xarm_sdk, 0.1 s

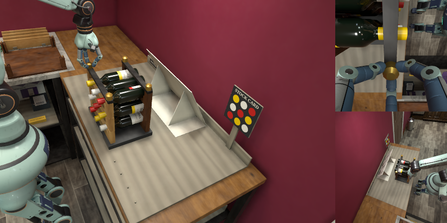R 352 113 297, 0 0 -100, -87 50 0, 20, tips 0 -18 145, 16 7 145, -15 9 145. Base. Camera 121 -854 868, 44 62 -65, 86 -50 11
arm.set_servo_cartesian([351.5, 112.7, 296.6, -179.7, -0.1, -119.8])
arm.set_gripper_position(117)
arm.move_thumb(0.0, -18.2, 144.9)
arm.move_index(15.8, 7.5, 145.2)
arm.move_middle(-15.0, 9.2, 145.4)
base.move(0.0, 0.0, 0.0)

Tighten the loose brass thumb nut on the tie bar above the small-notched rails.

arm.set_servo_cartesian([351.5, 111.9, 298.1, -179.5, 0.0, -145.3])
arm.set_gripper_position(106)
arm.move_thumb(0.0, 8.3, 128.8)
arm.move_index(-18.2, -10.0, 117.2)
arm.move_middle(18.5, -11.0, 117.5)
base.move(0.0, -0.2, 0.0)
